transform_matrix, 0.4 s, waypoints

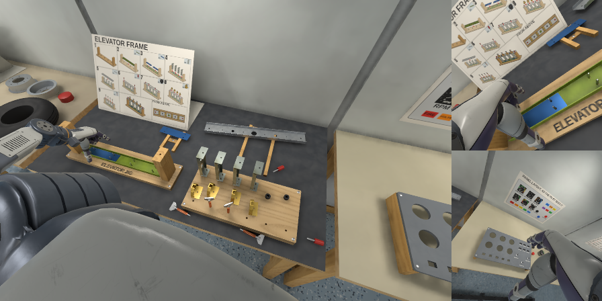R 392 -470 556, 0 0 -100, 100 0 0, 96, tips 15 -12 123, 21 106 124, 4 106 125, -13 107 122, -28 104 102. L 243 762 59, 2 -2 -100, -96 -27 -1, 69, tips 16 10 124, 15 -105 124, 6 -44 74, -10 -40 66, -21 -39 60. Base. Camera 112 42 699, 51 34 -79, 56 -83 0
right matrix: 0.001 1.000 0.000 0.392 1.000 -0.001 0.000 -0.470 0.000 0.000 -1.000 0.556; gripper: 0.096; thumb: 0.015 -0.012 0.123; index: 0.021 0.106 0.124; middle: 0.004 0.106 0.125; ring: -0.013 0.107 0.122; little: -0.028 0.104 0.102
left matrix: 0.270 -0.963 0.020 0.243 -0.963 -0.270 -0.022 0.762 0.027 -0.013 -1.000 0.059; gripper: 0.069; thumb: 0.016 0.010 0.124; index: 0.015 -0.105 0.124; middle: 0.006 -0.044 0.074; ring: -0.010 -0.040 0.066; little: -0.021 -0.039 0.060
base: 0.000 0.000 0.000

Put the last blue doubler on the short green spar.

left matrix: 0.269 -0.963 0.020 0.246 -0.963 -0.270 -0.022 0.757 0.027 -0.013 -1.000 0.059; gripper: 0.071; thumb: 0.016 0.012 0.124; index: 0.015 -0.106 0.124; ring: -0.010 -0.041 0.065
